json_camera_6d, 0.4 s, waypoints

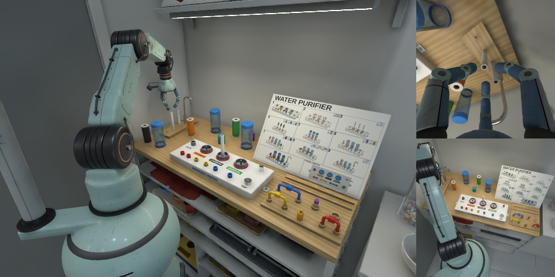R -208 -176 1248, 6 87 48, 20 -49 85, 36, tips 0 -26 147, 23 13 146, -22 13 146. Base. Camera 591, -5 -88 -48
{"arm": {"position": [-0.208, -0.176, 1.248], "rotation": [-0.979, -0.048, 0.199, 0.197, -0.486, 0.852], "gripper": 0.036, "thumb": [0.000, -0.026, 0.147], "index": [0.023, 0.013, 0.146], "middle": [-0.022, 0.013, 0.146]}, "base": [0.000, 0.000, 0.000]}

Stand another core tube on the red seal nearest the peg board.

{"arm": {"position": [-0.205, -0.165, 1.253], "rotation": [-0.979, -0.049, 0.197, 0.196, -0.488, 0.851], "gripper": 0.028, "thumb": [0.000, -0.021, 0.147], "index": [0.019, 0.011, 0.146], "middle": [-0.018, 0.011, 0.146]}, "base": [0.000, 0.000, 0.000]}
